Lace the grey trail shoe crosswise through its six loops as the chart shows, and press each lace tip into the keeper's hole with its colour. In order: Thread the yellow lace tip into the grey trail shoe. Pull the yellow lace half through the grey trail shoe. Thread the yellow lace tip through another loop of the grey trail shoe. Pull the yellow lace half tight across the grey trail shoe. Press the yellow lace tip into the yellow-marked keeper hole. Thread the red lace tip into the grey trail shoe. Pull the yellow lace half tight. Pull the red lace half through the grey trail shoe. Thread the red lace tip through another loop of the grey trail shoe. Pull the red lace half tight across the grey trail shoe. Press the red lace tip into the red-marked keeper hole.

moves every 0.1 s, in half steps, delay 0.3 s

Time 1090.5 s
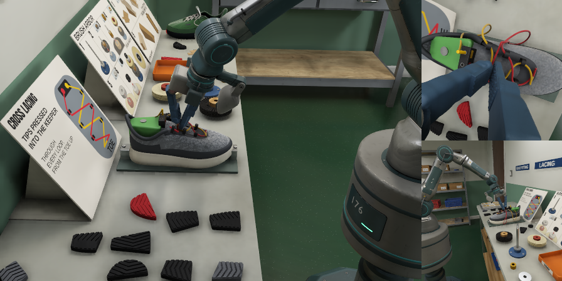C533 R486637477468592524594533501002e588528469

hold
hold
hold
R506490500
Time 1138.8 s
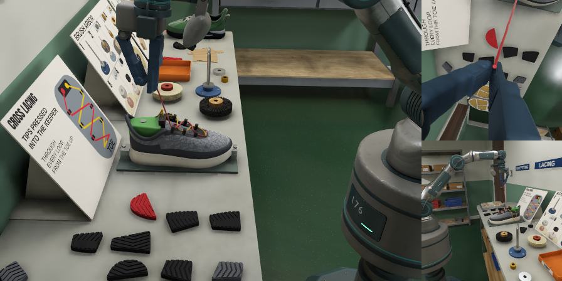C533 R475592434492599490599507490002e572541460

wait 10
R504494498
R504492496
R502490496
R502490496
R504490496
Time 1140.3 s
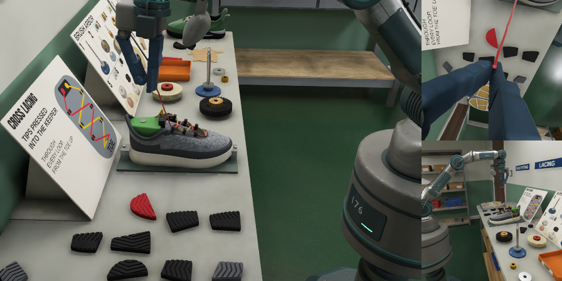C533 R475592434492599490599507490002e572541460

R504490496
R502492496
R502492496
hold
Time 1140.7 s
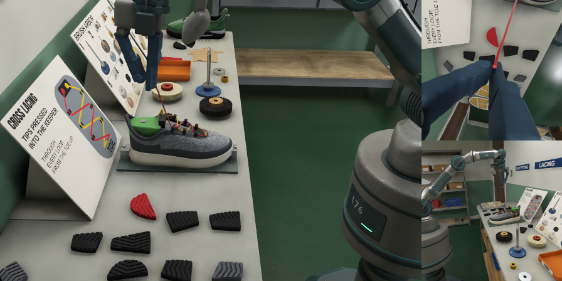C533 R475590433492599490599507490002e571542459

hold
hold
hold
hold
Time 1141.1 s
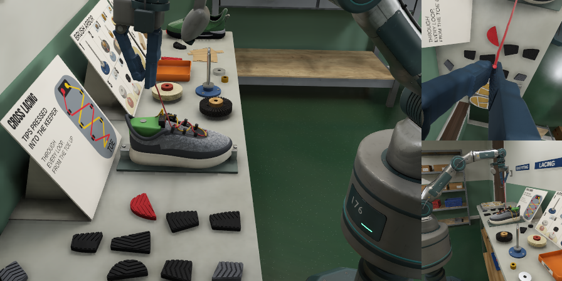C533 R474589432492599490599507490002e571542459

hold
R504494498
R503492494500502500500
R503490492
R505490491
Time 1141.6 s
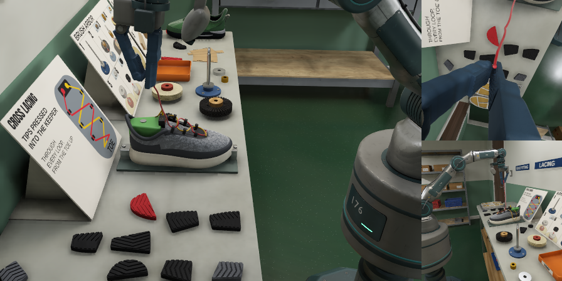C533 R474589432492599490599507490002e571542459

R505490493
R503490494
hold
hold
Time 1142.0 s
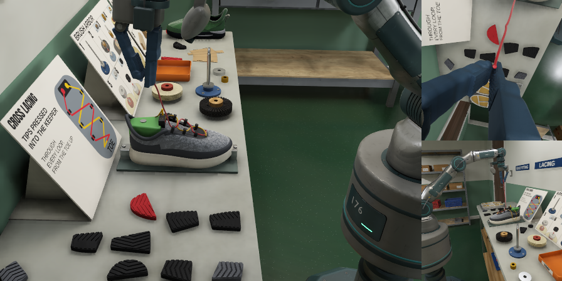C533 R475587430492599490599507489002e570543458

hold
hold
R508528479502498498500
R510562459502496496500
R509578447502496496500
